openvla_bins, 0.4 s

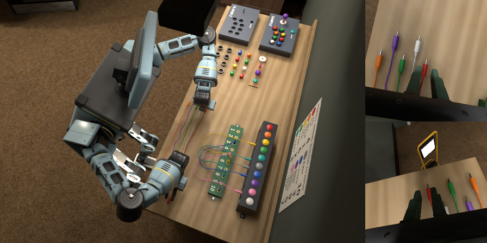R -60 353 1344, -22 88 42, -93 -32 19, 20. L 130 -83 1591, 16 14 98, 93 32 -20, 20. Base. Camera 1396, -1 -49 -87

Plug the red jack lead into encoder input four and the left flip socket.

127 129 129 128 127 127 46 128 128 128 128 128 128 46 128 128 128
